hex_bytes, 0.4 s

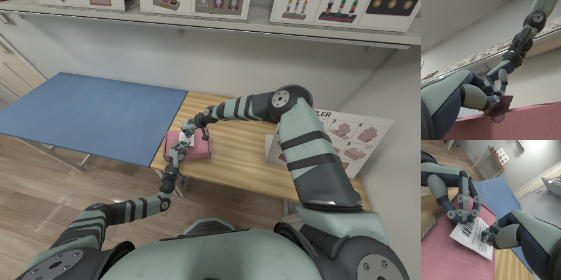R -111 567 421, -13 99 4, -97 -13 21, 0, tips 12 34 105, 18 41 105, 3 41 105, -10 42 102. L -114 568 363, 55 17 82, 31 87 -39, 0, tips 14 -32 105, 20 -39 104, 4 -46 105, -10 -48 101. Base. Head -6 55. Camera 674, 0 82 57, 100 0 0

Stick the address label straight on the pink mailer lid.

8168148DD800800800FFF7FA8237F2800800800800800800800800800804801801800800800FFF80D7DE7F38008008007FF8167F57FA7F3806800800800800800
